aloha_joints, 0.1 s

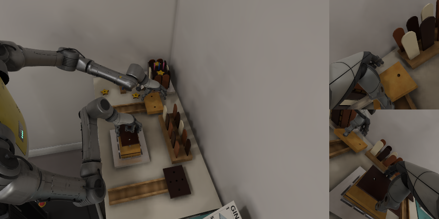R joints 28 4 -62 101 -14 -106 71, 517 38 133, 0 -13 -99, 99 -17 2, 80, tips 11 3 134, 26 99 135, 8 99 136, -11 46 61. L joints 42 39 -56 78 35 -48 40, 752 240 85, 0 0 -100, -98 21 0, 104, tips 8 15 130, 25 -118 132, 7 -118 132, -11 -118 129. Torso joints 928. Base. Camera 314 -623 1105, 34 56 -75, 90 -44 8
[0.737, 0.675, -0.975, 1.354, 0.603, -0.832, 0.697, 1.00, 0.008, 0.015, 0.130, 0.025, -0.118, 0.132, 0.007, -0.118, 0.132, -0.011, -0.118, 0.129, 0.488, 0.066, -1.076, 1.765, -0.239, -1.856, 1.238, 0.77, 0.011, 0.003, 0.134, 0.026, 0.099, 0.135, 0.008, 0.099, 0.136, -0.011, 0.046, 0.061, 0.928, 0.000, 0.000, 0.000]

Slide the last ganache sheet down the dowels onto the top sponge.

[0.737, 0.675, -0.975, 1.354, 0.603, -0.832, 0.697, 1.00, 0.008, 0.015, 0.130, 0.025, -0.118, 0.132, 0.006, -0.118, 0.132, -0.011, -0.118, 0.129, 0.487, 0.065, -1.077, 1.758, -0.240, -1.849, 1.241, 0.76, 0.010, 0.003, 0.134, 0.026, 0.099, 0.135, 0.008, 0.099, 0.136, -0.011, 0.045, 0.062, 0.928, 0.000, 0.000, 0.000]
